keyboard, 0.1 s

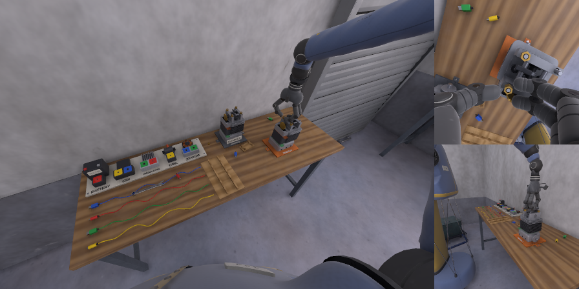R 376 579 734, 0 100 0, 72 0 -70, 17, tips 0 -20 159, 15 19 160, -15 19 160. Base. Head -4 47. Camera 792, 0 74 67, 100 0 0

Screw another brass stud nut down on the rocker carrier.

> f1 q10
